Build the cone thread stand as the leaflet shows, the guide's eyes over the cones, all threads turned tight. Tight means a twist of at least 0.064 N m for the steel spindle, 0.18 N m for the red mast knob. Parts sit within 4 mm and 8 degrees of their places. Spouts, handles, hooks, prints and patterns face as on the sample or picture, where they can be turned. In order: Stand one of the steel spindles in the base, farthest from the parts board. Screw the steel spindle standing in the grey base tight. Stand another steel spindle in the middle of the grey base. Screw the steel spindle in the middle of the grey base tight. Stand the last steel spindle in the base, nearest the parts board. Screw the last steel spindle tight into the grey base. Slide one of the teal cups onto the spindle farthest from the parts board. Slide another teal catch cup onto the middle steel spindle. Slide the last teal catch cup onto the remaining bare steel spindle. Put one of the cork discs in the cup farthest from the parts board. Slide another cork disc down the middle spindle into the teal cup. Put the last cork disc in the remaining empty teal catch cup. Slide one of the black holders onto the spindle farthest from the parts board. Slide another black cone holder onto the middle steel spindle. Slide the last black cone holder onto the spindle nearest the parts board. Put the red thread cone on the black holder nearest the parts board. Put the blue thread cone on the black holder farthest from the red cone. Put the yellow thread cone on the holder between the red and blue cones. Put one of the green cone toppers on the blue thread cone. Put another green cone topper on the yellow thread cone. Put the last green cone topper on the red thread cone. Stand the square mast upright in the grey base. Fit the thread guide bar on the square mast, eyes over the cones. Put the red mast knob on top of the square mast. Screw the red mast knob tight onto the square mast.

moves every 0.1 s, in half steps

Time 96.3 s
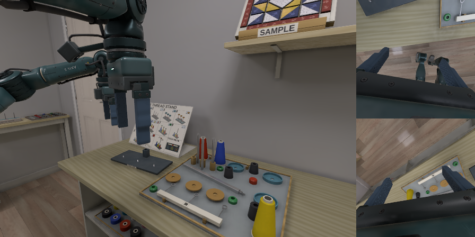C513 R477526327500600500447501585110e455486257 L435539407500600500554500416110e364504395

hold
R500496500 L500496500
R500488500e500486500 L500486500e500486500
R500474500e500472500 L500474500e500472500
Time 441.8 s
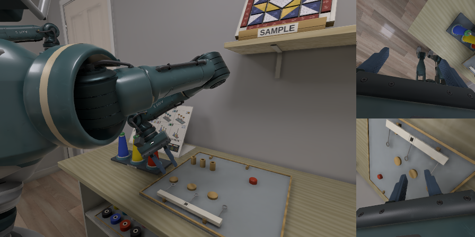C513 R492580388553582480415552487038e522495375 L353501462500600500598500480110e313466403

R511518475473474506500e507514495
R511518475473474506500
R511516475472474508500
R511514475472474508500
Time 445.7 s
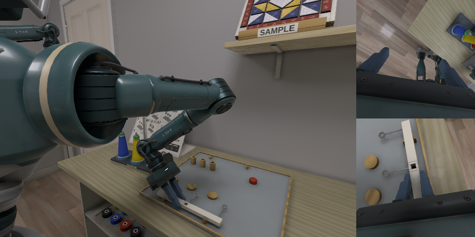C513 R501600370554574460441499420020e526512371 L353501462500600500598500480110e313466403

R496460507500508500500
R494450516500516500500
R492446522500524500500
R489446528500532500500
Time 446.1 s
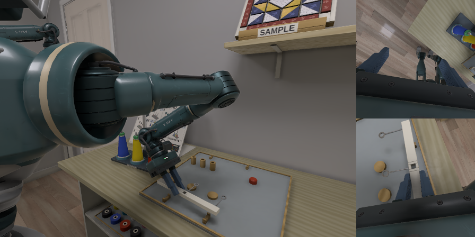C513 R500590373549574454432499426020e528507369 L353501462500600500598500480110e313466403

R487446531498536499500
R487448534498536499500
R485452535500536500500
R485454535500538500500
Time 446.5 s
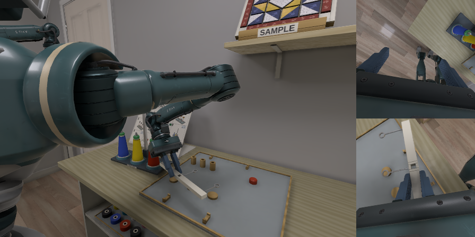C513 R497579381535574443415499448020e528503368 L353501462500600500598500480110e313466403

R485454535500538500500
R485454535500538500500e493478505
R485456535500536500500
R484458537500536500500
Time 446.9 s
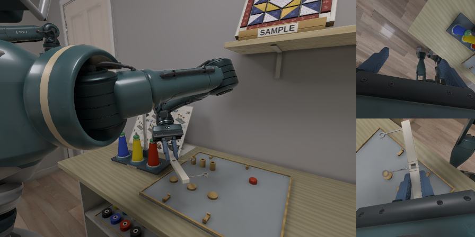C513 R493569388517574435403500474020e527499369 L353501462500600500598500480110e313466403

R484458537500538500500
R484460537500538500500
R484460537500536500500
R484460537500536500500
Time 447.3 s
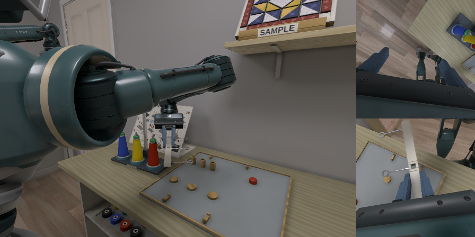C513 R490560396499574433400500502020e525497370 L353501462500600500598500480110e313466403

R486460538500538500500
R484462539499538502500
R484464539499538502500e492486509
R484464539500536500500
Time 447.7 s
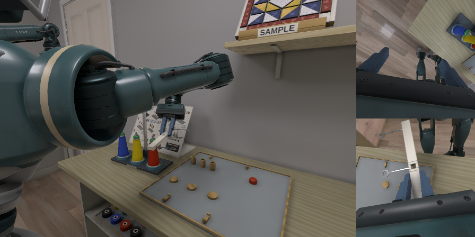C513 R486552405480574436405500530020e524495372 L353501462500600500598500480110e313466403

R484462539500536500500
R484464539500538500500
R484464542500538500500
R484464542500538500500
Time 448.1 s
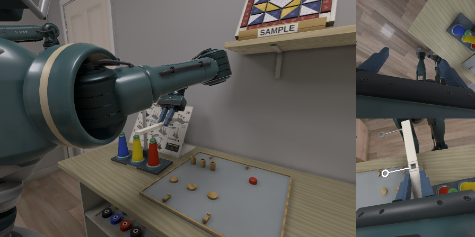C513 R483544414463574444417500555020e523493373 L353501462500600500598500480110e313466403

R484464542500538500500
R486466541500538500500
R487468542500536500500e494484500
R487468542500536500500
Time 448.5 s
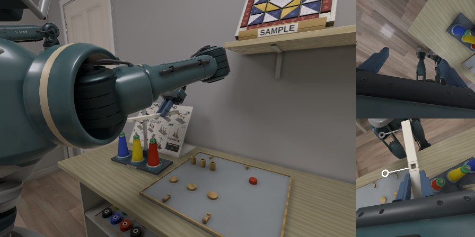C513 R480537423449574457436500576020e522490373 L353501462500600500598500480110e313466403

R486468543502538501500
R486466543502538501500
R489468543500538500500
R489470543499538502500
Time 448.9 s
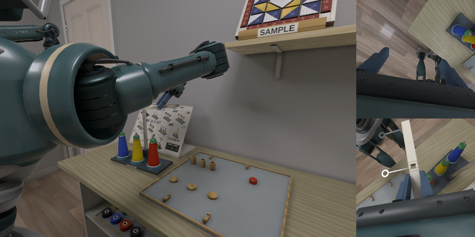C513 R477530433439575473460500592020e521488373 L353501462500600500598500480110e313466403

R489470543499538502500
R489470543500536500500
R489472543500536500500e494480498
R487474545500538500500
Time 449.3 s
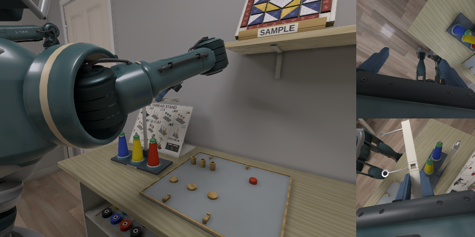C513 R475524442434574491487500599020e521485373 L353501462500600500598500480110e313466403

R490476545500538500500
R492478543500538500500
R493480544500538500500
R490480545502538501500
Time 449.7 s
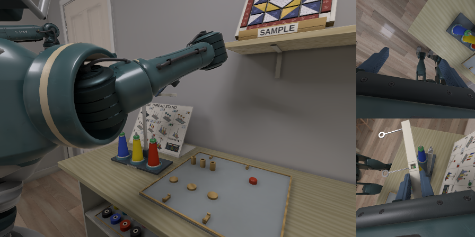C513 R473519452434575510515501599020e520482372 L353501462500600500598500480110e313466403

R490484545502536501500
R492490543500536500500
R494498540500534500500
R495508533500530500500e493486499
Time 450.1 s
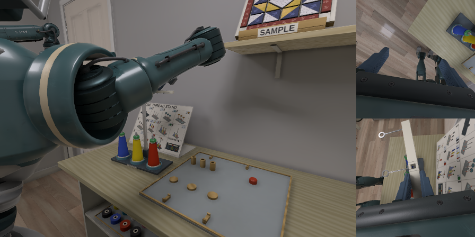C513 R471517461439574527541500591020e518479372 L353501462500600500598500480110e313466403

R497520524500520500500e494492500
R498524514500512500500
R500518506
R502506501
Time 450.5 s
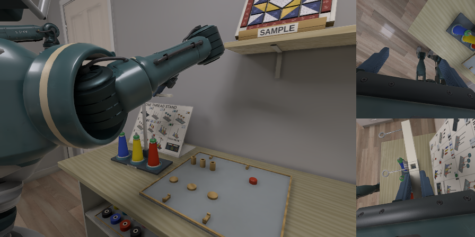C513 R471521465442575534551500586020e518478373 L353501463500600500598500480110e313466403

hold
hold
R491498498499500507500
R484498497498500514500
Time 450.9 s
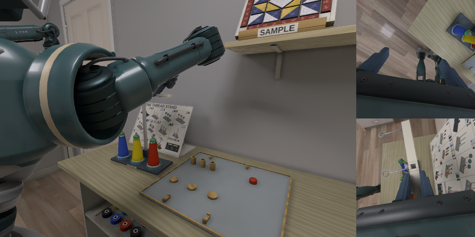C513 R470521465440573533551502586020e518479373 L353501462500600500598500480110e313466403

R484500497496500517500
R484500497496500517500
R484500497496500517500
R483504496497500516500
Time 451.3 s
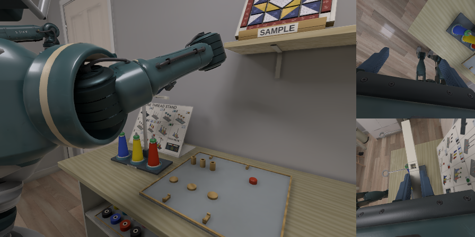C513 R466521464431566531550512586020e519482373 L353501462500600500598500480110e313466403

R483504496497500516500
R483504496496500517500
R484504497496500517500
R484506497497500516500
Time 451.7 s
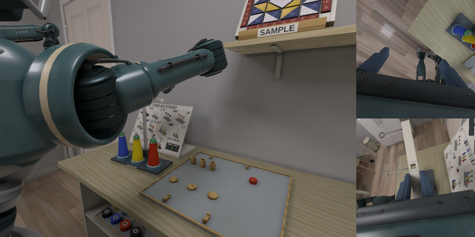C513 R462522463424558529548520585020e520486374 L353501462500600500598500480110e313466403

R489510498498500511500
R493512499498500506500
R497514500
R500516500
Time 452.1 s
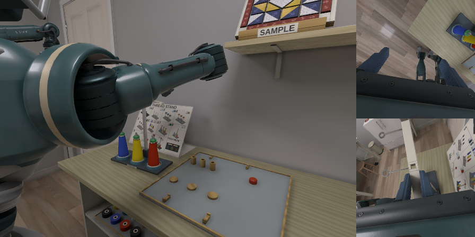C513 R461525463422555529547523585020e521489374 L353501462500600500598500480110e313466403

R504516501
R506512502
R504514501
R500516500501500498500
